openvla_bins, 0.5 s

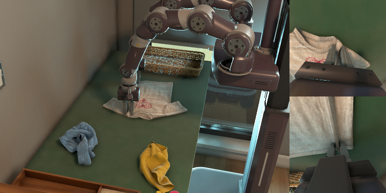R -50 -84 1930, -3 85 53, -100 -7 7, 19. L -75 69 1683, -2 85 53, -99 -7 7, 19. Base. Camera 1744, 2 -85 -53

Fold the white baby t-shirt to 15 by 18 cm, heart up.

129 128 128 128 128 128 38 128 128 128 128 128 128 33 128 128 128
